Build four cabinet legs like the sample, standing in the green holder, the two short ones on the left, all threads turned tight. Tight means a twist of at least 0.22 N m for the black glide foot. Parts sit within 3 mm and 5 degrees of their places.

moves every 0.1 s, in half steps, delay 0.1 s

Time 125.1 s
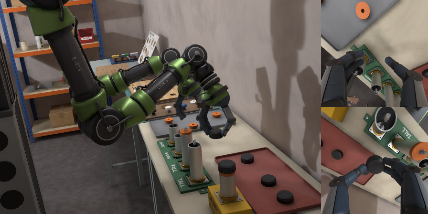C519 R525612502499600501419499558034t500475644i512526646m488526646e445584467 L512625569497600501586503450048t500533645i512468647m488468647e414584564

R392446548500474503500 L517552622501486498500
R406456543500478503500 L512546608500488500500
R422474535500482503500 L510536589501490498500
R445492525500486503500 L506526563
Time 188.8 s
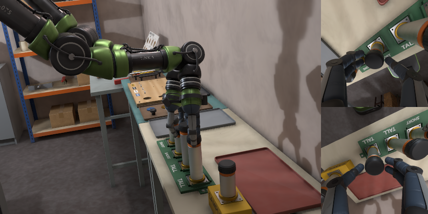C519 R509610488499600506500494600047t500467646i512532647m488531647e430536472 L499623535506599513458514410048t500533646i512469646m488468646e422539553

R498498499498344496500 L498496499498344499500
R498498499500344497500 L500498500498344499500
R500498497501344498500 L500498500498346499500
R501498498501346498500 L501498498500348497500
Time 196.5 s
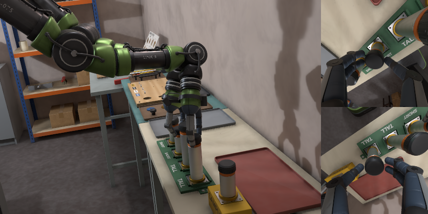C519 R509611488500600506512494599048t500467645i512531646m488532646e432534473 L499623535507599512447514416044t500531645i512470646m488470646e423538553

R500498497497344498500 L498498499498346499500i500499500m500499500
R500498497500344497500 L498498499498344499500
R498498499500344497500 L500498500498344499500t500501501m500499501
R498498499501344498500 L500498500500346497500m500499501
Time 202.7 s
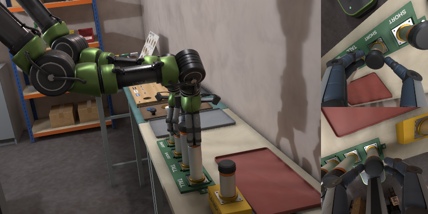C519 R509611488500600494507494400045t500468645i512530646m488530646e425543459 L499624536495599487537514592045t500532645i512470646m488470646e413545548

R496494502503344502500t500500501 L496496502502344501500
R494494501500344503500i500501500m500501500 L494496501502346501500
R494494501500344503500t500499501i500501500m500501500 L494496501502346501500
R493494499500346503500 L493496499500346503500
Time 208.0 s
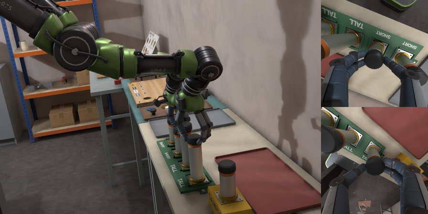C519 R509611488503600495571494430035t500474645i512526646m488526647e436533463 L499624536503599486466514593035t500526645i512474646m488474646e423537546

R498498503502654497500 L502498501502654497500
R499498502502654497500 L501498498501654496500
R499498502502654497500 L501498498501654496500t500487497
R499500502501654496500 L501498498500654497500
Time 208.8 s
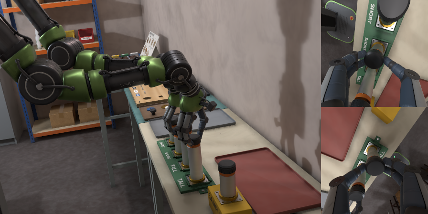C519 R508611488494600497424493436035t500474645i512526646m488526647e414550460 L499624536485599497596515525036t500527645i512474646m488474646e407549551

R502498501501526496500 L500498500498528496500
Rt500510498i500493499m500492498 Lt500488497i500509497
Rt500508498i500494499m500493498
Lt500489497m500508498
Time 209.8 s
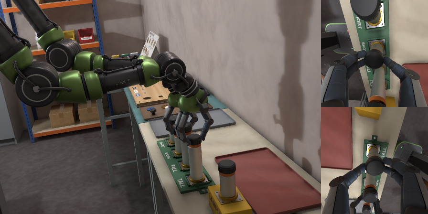C519 R509611488496600498409495459036t500473645i512527646m488526646e411551460 L499624536487599500599513498036t500527645i512474646m488474646e405550552

R494498501500412500500t500497500i500503500m500503500 L496498502500416500500t500503500i500497500m500497500
R494498501500376500500t500496500i500504500m500504500 L496498502500380500500t500503500i500496500m500496500
R497498500503356500500i500503500 L498498503500360500500
R499496502503348500500 L499498504503352500500t500501500
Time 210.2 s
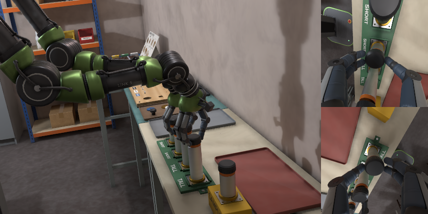C519 R508611488496600496429494430043t500469646i512530646m488529647e413550459 L499624536487599495594514531044t500531645i512471646m488471646e406549551

R499496502504346501500m500502500 L500496503503350500500
R499496502504344501500 L498496503503348500500
R499496502503344502500 L498496503503348500500
R496494502503344502500 L496498502503348500500i500499500m500499500
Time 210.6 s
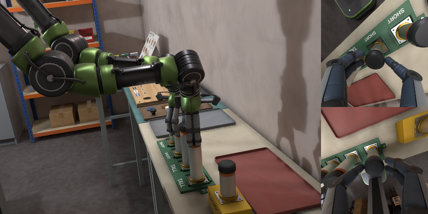C519 R508611488500600494504494400047t500468646i512531646m488531647e424544459 L499624536494599487542514590046t500532645i512469646m488469646e413545548

R496494502502344501500 L496496502502350501500
R494494501500346503500 L493496502502350501500t500501500
R493494499500346503500t500499500 L493496502502350501500
R493494499499346504500 L492496501502350501500
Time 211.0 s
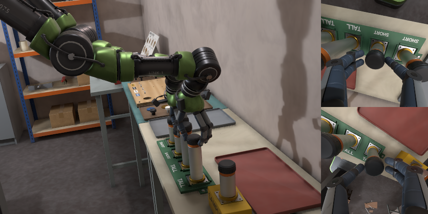C519 R509612488505600497578494437047t500468646i512531646m488532647e437533463 L499624536505599487462514592047t500532645i512469646m488469646e423537546

R493494499499344504500 L493496499502350501500
R493494499500344503500 L493496499499350502500
R493494499499344502500 L494496501499348502500
R492494497499344502500 L494496501499348502500
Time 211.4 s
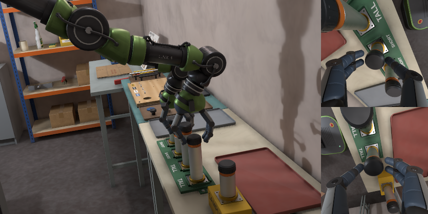C519 R509612488505600502598495517048t500467646i512531646m488532647e446520470 L499624535513599495407514535048t500533645i512468646m488468646e430531547

R492494497497344500500 L496494499499348502500
R494496498497346500500 L495496496499350502500
R497498498498346499500 L495496496499350502500
R497498498498346499500 L497498498498350499500
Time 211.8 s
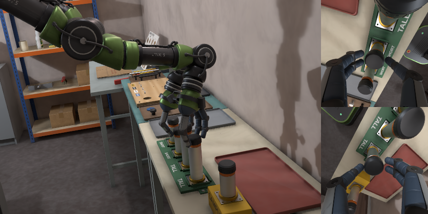C519 R509611488502600505552494585048t500467646i512531646m488532647e438529473 L499624536512599506412514455048t500533645i512468646m488468646e427534551

R498498496498344499500 L498498499498350499500
R498498499498344499500 L498498499498348499500
R498498499500344497500 L498496499498348499500
R498498499500344497500 L498498499498348499500
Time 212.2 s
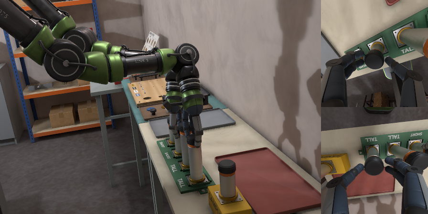C519 R509611488497600506471494596048t500467646i512531646m488532647e425541471 L499624536504599514473514405048t500533645i512468646m488468646e419542554

R500498497500344497500 L498498499498350499500
R500498497501346496500 L500498500498352499500
R500498500502350497500 L501498498500356497500
R503498500504384495500 L501498498498388496500
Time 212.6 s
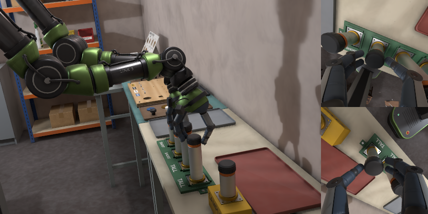C519 R508611488493600502409493541048t500467646i512531646m488532647e414549466 L499624536492599512552514416048t500533645i512468646m488468646e410548554

R503496500502428494500 L501498496498430496500
hold
R499498502
hold
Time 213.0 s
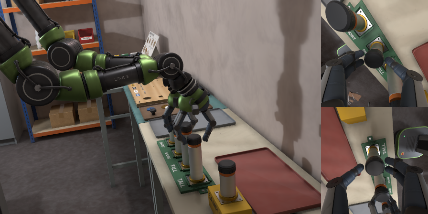C519 R509611488496600499400495492048t500467646i512531646m488532647e411551462 L500623535489599506586513450048t500533645i512468646m488468646e406549554

hold
hold
R497498500500502500500t500506500i500494500m500494500 L497498500502502501500t500494500i500505500m500505500
R496498499500506500500t500509500i500492500m500492500 L496498502502506501500t500488500i500512500m500511500
R497498500500514500500t500508498i500495499m500494499 L497500500500514500500t500497500i500502500m500502500
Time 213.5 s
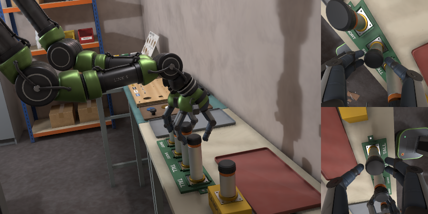C519 R509611488496600500401496491046t500468646i512531646m488531647e411551462 L499624535489599506586513451046t500532645i512469646m488469646e406550554

R497500500500528500500t500501500i500500501m500498500 L496502499500528500500t500490497i500508498m500508498
R497502500499564502500t500510497i500493498m500493498 L496502499500562500500t500480492i500515495m500515495
R496502499500602500500t500521493i500484496m500485496 L496502499500598500500t500473488i500522492m500521493
R497500498500632500500t500529488i500477492m500478493 L494502501500628500500t500474489i500521493
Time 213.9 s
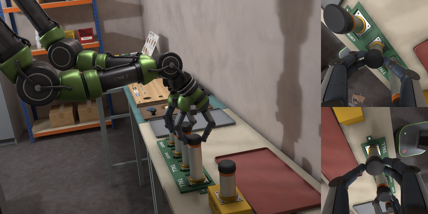C519 R509611488495600500400495505037t500472645i512527647m488526646e411551463 L499624535490599508579513440036t500526645i512474646m488474646e407549554

R498500499498650499500 L494500501500644500500t500474490i500523493m500522494
R498498499498656499500i500477492 L493500499497652500500m500522493
R498498499496660499500 L493500499499654502500
R497498498496660499500t500526490 L494500501498654503500
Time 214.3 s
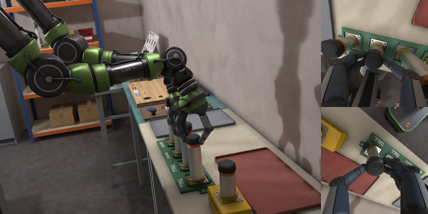C519 R509612488496600505430494571034t500475644i512526646m488525646e418546468 L499624535498599514519514403034t500525644i512474646m488474646e413546554

R497498498496660499500 L494500501499654502500
R495498496497660500500 L495500504499654502500
R494498498497658500500 L495500504499654502500
R494498498499658502500 L495500504500654503500
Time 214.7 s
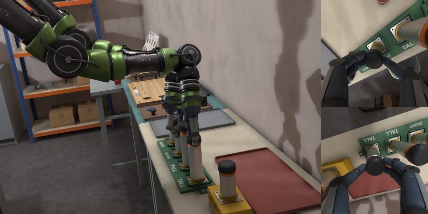C519 R509612488501600506510494599034t500475644i512526646m488525646e430536473 L499624535509599511441514421034t500525644i512474646m488475646e422539553

R496498499498658503500 L495500504500654503500
R496498499500658503500 L496500502502656504500
R494496501500660503500 L498500503503656502500
R493498499500660503500 L498500503502656501500
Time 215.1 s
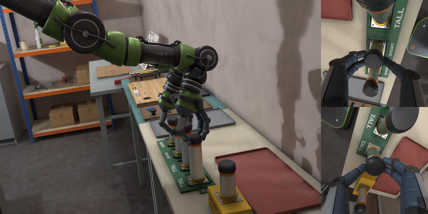C519 R509612488505600503582494557033t500475644i512526646m488525646e444522473 L499624536514599500401514491034t500525644i512474646m488475646e430531550

R493498499502660501500 L496500502502654501500
R494498501502660501500 L499500502503654500500
R494498501503660500500 L499500502503654500500
R494498501503660500500 L499500502504656498500
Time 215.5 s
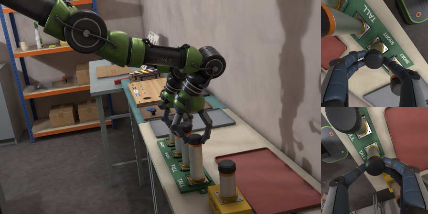C519 R509612488505600497597494474033t500475644i512526646m488525646e444525467 L499624536509599489428514567034t500525644i512474646m488475646e428533547

R496500502502660497500 L499500502503656500500
R496500502502660497500 L498500499502656497500
R499500502502658497500 L498500499501652498500
R499498502502642497500 L498500499502638497500
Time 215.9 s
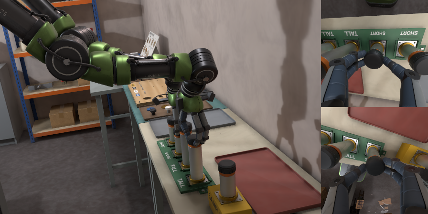C519 R508612488502600494543494410033t500475644i512526646m488525646e431538461 L499624536499599486502514599034t500525644i512474646m488475646e419541546

R499498502502622497500 L498500499502620497500
R499498502502598497500 L498500499501598496500
R500498500502578497500 L498500499500578497500
R500498500501558496500 L497500500500558497500
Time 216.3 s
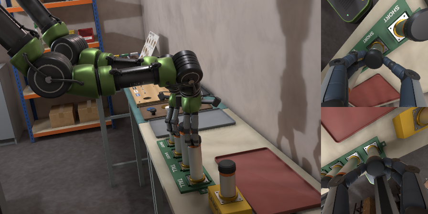C519 R508612488497600495474494404033t500475644i512526646m488525646e420546459 L499624536490599490565514575034t500525644i512474646m488475646e411546548

R500498500501544496500 L498500499500542497500
R500498500500528497500 L498500499500528500500
R500498500501518498500 L497500500500518500500
R500498500500510500500 L497500500500512500500
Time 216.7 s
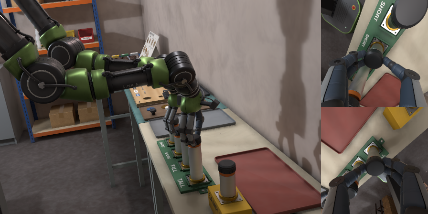C519 R509612488497600496449495414033t500475644i512526646m488525646e416549459 L499624536489599493582513556034t500525644i512474646m488475646e408548550

R498498499500508500500
R498498499498508499500 L497500500498508499500
hold
hold
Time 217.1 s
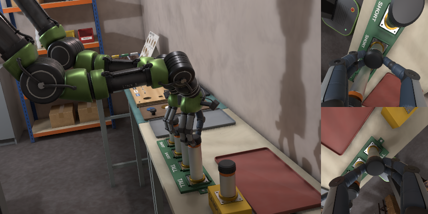C519 R509612488497600496446495416033t500475644i512526646m488525646e416549459 L499624536489599494584513552034t500525644i512474646m488475646e408548550

hold
L497500500500504500500
hold
Lt500475491i500523492
hold
Rt500514496i500487497m500488497 Lt500486496i500513496m500512497
Rt500501500i500499500m500499500 Lt500499500i500501500m500501500
Rt500499500i500501500m500501500 Lt500501500i500499500m500499500
Rt500498500i500503500m500502500 Lt500502500i500498500m500497500
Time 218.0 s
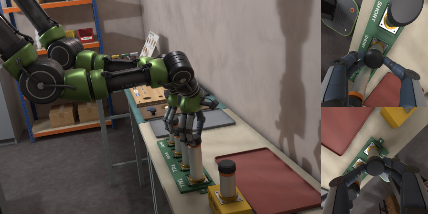C519 R509612488497600496445495416035t500474644i512526646m488526646e416549459 L499624536489599494585513551036t500526644i512473646m488474646e408548550

Rt500497500i500504500m500503500 Lt500503500i500497500m500496500
Rt500495500i500506500m500506500 Lt500504500i500494500m500495500
Rt500494500 Lt500506500m500495500
R497498500m500504500
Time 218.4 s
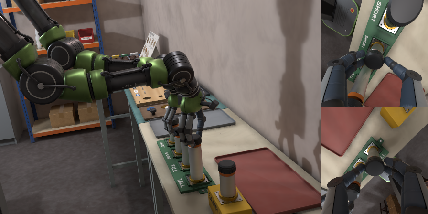C519 R509612488497600496444495417043t500470645i512530646m488529646e415549459 L499624536489599494586513550043t500530645i512470646m488470646e408548550

Rt500498501 Lt500503501
hold
R499492502 L497492500
R499474502 L497476500500498500500
R496450505500494500500 L495456509500488500500
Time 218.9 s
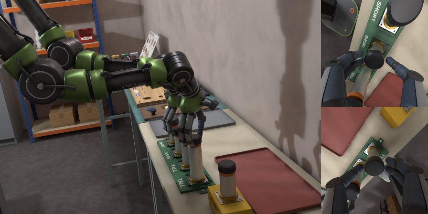C519 R509612488497600496444495417050t500465646i512533646m488533646e415549459 L499624536489599494586513550051t500535645i512467646m488467646e408548550

R495422514500480500500 L494434521501470498500
R492416527499462502500 L491428534502452497500
R489434540499442502500 L488438541504436495500
R488462549496428502500 L488458549505428496500
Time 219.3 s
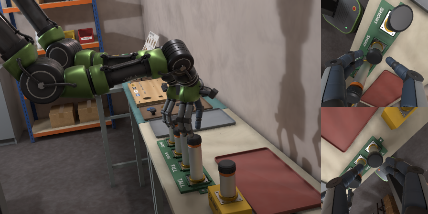C519 R508602490498600496451495413050t500466646i512533646m488533646e416549460 L499616538490599493579512560051t500535645i512467646m488467646e406549551

R487486553496420502500 L488478551505424496500
R487498556496418502500 L488490551504424498500
R487504556496416502500 L489498550507424498500
R484504556497416500500 L488502549506424499500
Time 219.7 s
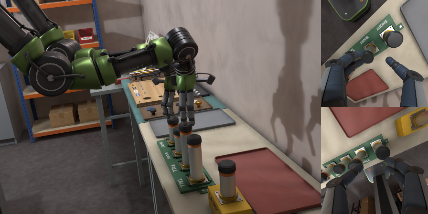C519 R507598497500600492490492401050t500466646i512533646m488533646e421545463 L497611546496600492549509586051t500535645i512467646m488467646e406550552

R484502556497416500500 L488506549506422499500
R485508555497418500500 L486512550507424501500
R485518555497420500500 L488524549507424501500
R487532546497432500500 L488534544507434501500
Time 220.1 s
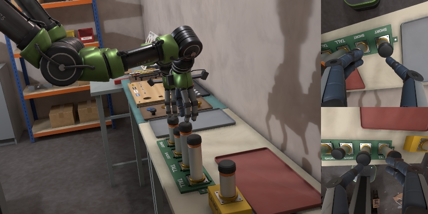C519 R505599506504599491535490407050t500466646i512533646m488533646e426541468 L496612554500600494509506599051t500535645i512467646m488467646e409548553

R489544530500454500500 L493542532506450499500
R493546515500470500500 L494542521503466500500
R496540505502474501500 L494538508502470501500
R496532499500456500500 L496528502500454500500
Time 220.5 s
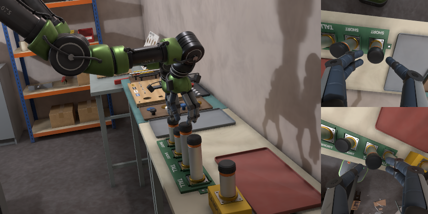C519 R504605512507599491562489422050t500466646i512533646m488533646e430536473 L495618560501600497478503598051t500535645i512467646m488467646e413546554

R496520495500424500500 L496520499500422500500
R496512495500394500500 L498512499500392500500
R495504496502374501500 L497504500500374500500
R494500498500366503500 L496500499500366503500
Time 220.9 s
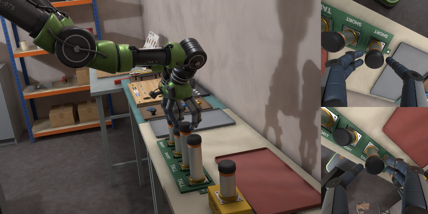C519 R504610512510599494584488448050t500466646i512533646m488533646e435531475 L494623560502600497446504584051t500535645i512467646m488467646e420541555

R494496498500362503500 L494496501500362503500
R494494498500362503500 L494494501500362503500
R495494496500362503500 L494494501500362500500
R492494497499362502500 L493494499500362500500
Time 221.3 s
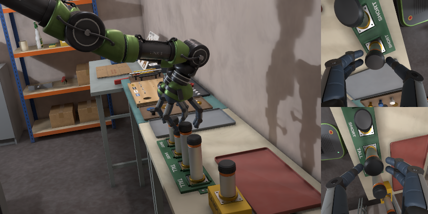C519 R504610512511599502598489518050t500466646i512533646m488533646e440523481 L495623560503600499403503525051t500535645i512467646m488467646e430533558

R494494495500362500500 L493496499499362502500
R494496495500362500500 L494496498499362502500
R495496496499362502500 L497496498497362500500
R498498496497382500500 L495498496497380500500
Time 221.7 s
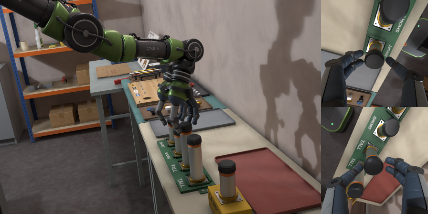C519 R504610512507599510558488580050t500466646i512533646m488533646e437526483 L495623560503600502412504452051t500535645i512467646m488467646e427535563

R495498496497420500500 L495498496497420500500
hold
R497498498 L497498498500486500500
hold
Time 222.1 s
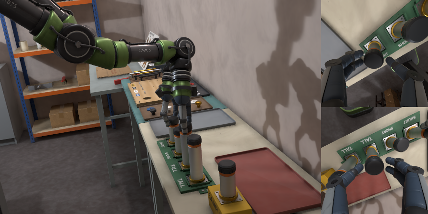C519 R504610512501599511510489599050t500466646i512533646m488533646e431531483 L494623560501600502448503415051t500535645i512467646m488467646e420541566

hold
R497498498
Rt500504500i500497500m500497500 Lt500497500i500503500m500503500
R495498496501502498500t500505500i500495500m500495500 L497496500t500495500i500505500m500504500
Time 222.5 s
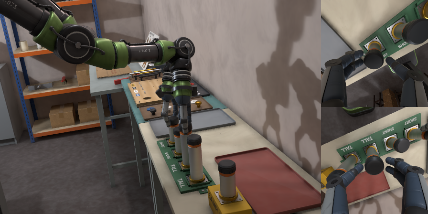C519 R504610512501599511509489599050t500466646i512533646m488533646e431531483 L495623560501600503449503414051t500535645i512467646m488467646e420541566

R496496495501506498500t500505500 L498494499498504499500t500495500
R496498495501514498500t500505500i500495500m500495500 L498494499498514499500t500495500i500505500m500504500
R496498495501528498500t500505500i500495500m500495500 L498496499498528499500t500495500i500505500m500504500
R497498498501566498500t500503499i500498500m500498500 L497498500501566498500t500496500m500504500
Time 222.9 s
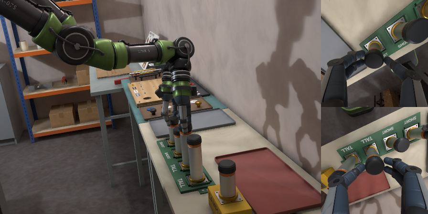C519 R504610512502599511511489599040t500471646i512529646m488528646e431532483 L494622560502600502448503415042t500530646i512472646m488471646e420541566

R496498499500606500500t500509497i500493498m500494498 L497500500501606498500t500497499i500502500m500501500
R496498499500636500500t500516495i500488497m500489497 L497500500500638500500t500489497i500507498m500506499
R493498499500650500500t500516495i500488497m500488497 L497498500502652501500t500481494i500513496m500511497
R493498499500656500500t500516495i500487497m500488497 L497498500502656501500t500481494i500513496m500512497
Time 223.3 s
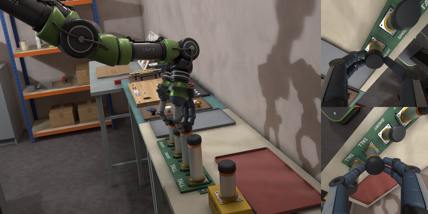C519 R504610512507599510554488583036t500473645i512527646m488526646e436527483 L495623560504600501415504448038t500528645i512474646m488473646e426536564

R493498499500658500500 L494498501502658501500i500514496m500513497
R494498501502660501500t500515496i500488497m500489497 L494498501502660501500m500512497
R494498501502660501500t500514496 L494498501502660501500t500484495i500513497
R497498500502660501500 L497498500503660500500
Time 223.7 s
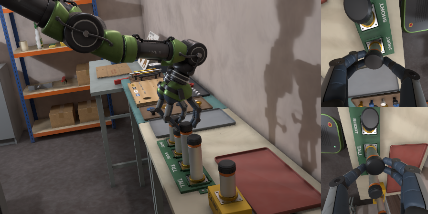C519 R504610512513599501598487514035t500474645i512527646m488526646e439525480 L495623560503600498405504530036t500526645i512474646m488474646e429533558

R497498500503660500500 L497498500503660500500
R497498500501660498500 L498498499504660498500
R497500500501660498500 L498498499504660498500
R499500502501660498500 L498498499504660498500
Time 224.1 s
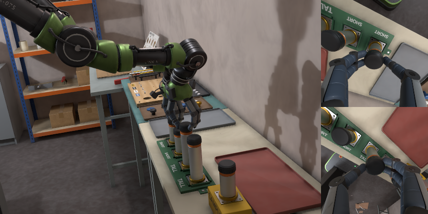C519 R504610512508599491574488434035t500474645i512527646m488526646e433533475 L495623560500600495461504592036t500526645i512474646m488474646e418542555

R502500501502660497500 L499498502502660497500
R500500500501660496500 L499498502502660497500t500485496i500512497m500511497
R500500500501660496500 L499498502500658497500
R501500498501652496500 L498498499502652497500
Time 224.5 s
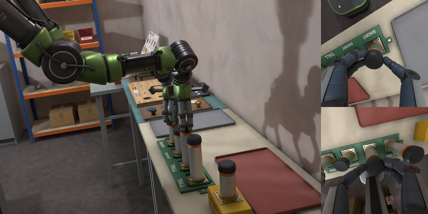C519 R504610512498599488497487401035t500474645i512527646m488526646e424542471 L495623560497600496546505589036t500526645i512474646m488473646e403551556

R501500498499644494500 L498498499501644496500
R501498498499616494500 L500498500501616496500
R501498498498574496500 L500498500499574494500
R501498498500536497500
